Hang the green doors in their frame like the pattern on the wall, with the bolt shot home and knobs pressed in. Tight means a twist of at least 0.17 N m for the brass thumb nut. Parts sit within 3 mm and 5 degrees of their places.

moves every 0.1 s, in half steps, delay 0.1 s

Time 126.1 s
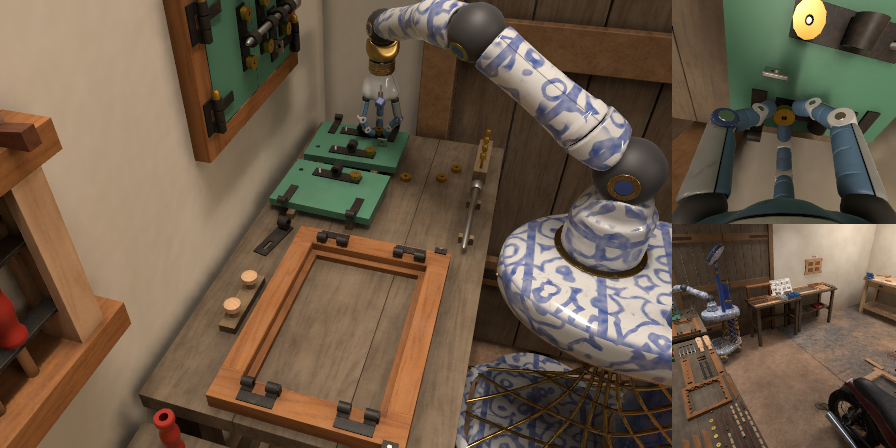C540 R525674553500600500418500557022t500481647i517509646m484510647e559588482

Rt500497500i503502500m497502500
hold
Rt500498500i501501500m498501500
hold
Rt500499500m499500500
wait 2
R500478500t500506500i496498500m505497500
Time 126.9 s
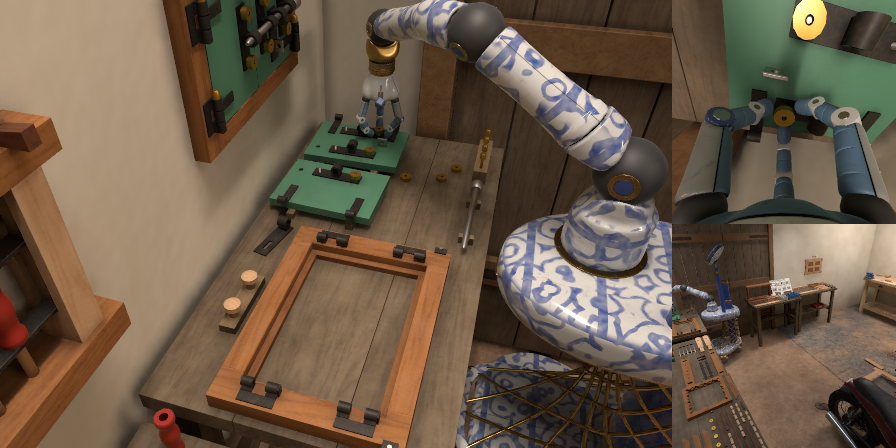C540 R525674553500600500418500557030t500477647i520511646m480511647e559589482

R500462500498492499500t500511500i491495500m510494500
R500470500500452500500t500505500i497498500m503498500e507490501
R500490500500408500500t500510495i486492493m514492492e512490505
R500498500500384500500t500502500i498499500m503499500e516490512
R502498501500380500500t500502501i498499501m502499501
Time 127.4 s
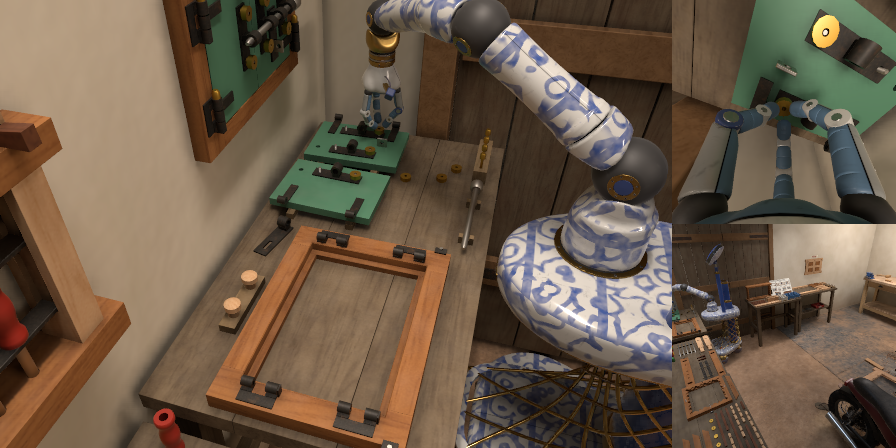C540 R525669552500600500401500515007t500488644i510505644m491505644e562586483

R500500500500380500500i501501503
R498500499500380500500t500509495i488493493m512493493
R500500500500380500500t500522487i474485480m526485480
R501498498500382500500t500499501i501501501m498501501e514492512
R501500498500382500500t500496503
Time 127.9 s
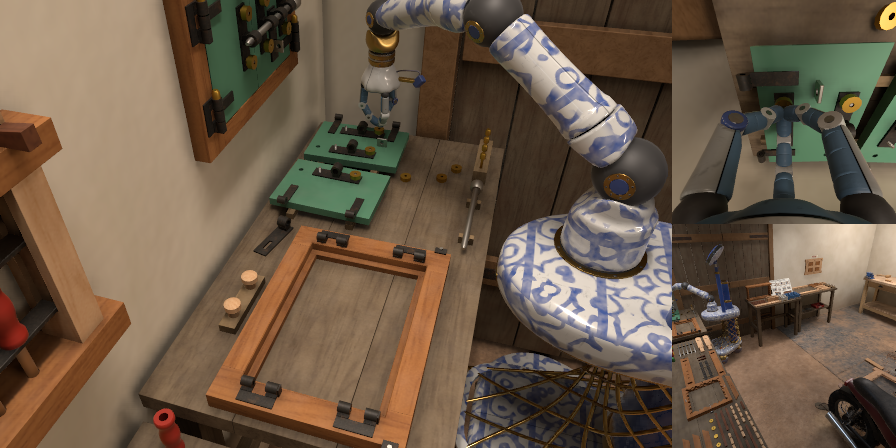C540 R525669553500600500442500419000t500493644i506503643m495503643e568583487

R498500499500380500500t500496502i504503503m495503503
R500500500500380500500t500498501
R500498500500388500500m499501501
R500500500500430500500
R500500500500474500500
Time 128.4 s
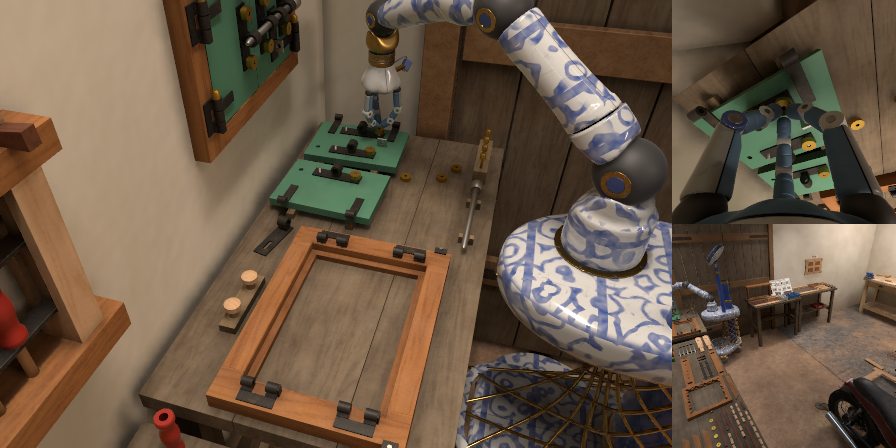C540 R526668552500600500534500406007t500489647i510506646m490506647e572582490

hold
hold
R500512500
R500520500500508500500e505506512
R500516500500550500500
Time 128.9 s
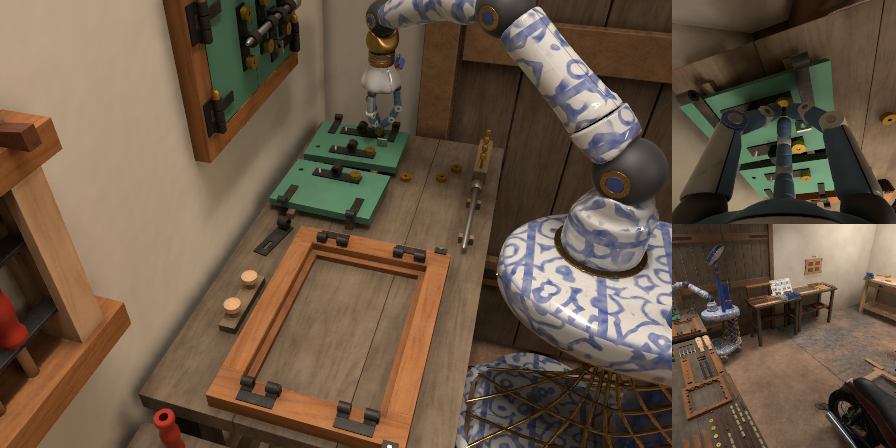C540 R525669552500600501545500411007t500488647i510506646m490506647e572582490

R502510501500594500500m500499500
R502510501498618499500
R503510500498622499500
R503510500498622499500
R503510500498624499500i500500501
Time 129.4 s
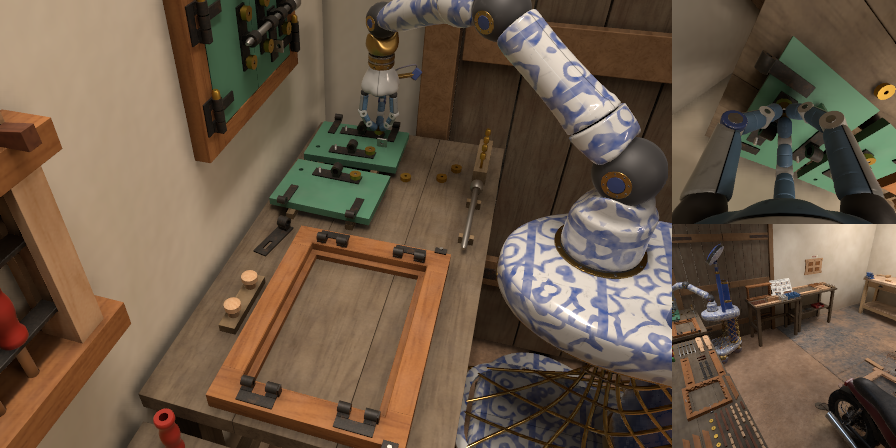C540 R525670553500600500458500409007t500489646i510506646m490506646e569583489

R501510498498624499500m500498501
R501510498500624497500
R501510498500622497500t500499501e473514482
R503510500498622499500e473516482
R503510500500624500500
